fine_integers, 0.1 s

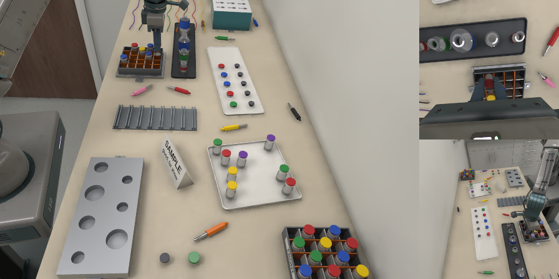R 473 443 64, -1 0 -100, -17 -99 0, 20. Camera 404 -495 587, 20 66 -72, 97 -22 7
47270,44256,6436,-31285,2719,122,2031

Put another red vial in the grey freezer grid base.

47224,44248,5126,-31283,2716,119,1640
